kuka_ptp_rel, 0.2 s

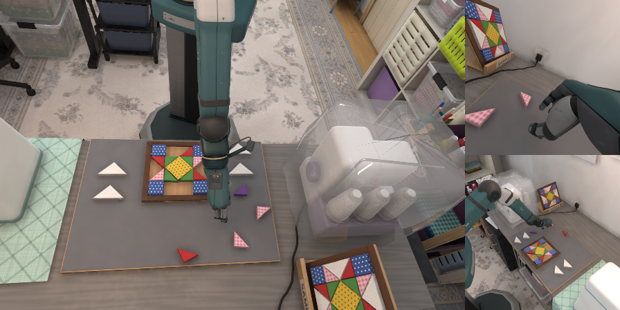R joints -25 57 96 -16 25, 637 295 70, 4 30 -95, 99 9 7, 20, tips 15 22 124, 15 71 126, 6 44 74. Torso joints 642. Base. Camera 937 280 782, -56 -1 -83, -23 96 14

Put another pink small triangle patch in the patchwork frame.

PTP_REL {A1 -0.91, A2 5.39, A3 -9.65, A4 2.61, A5 12.50}
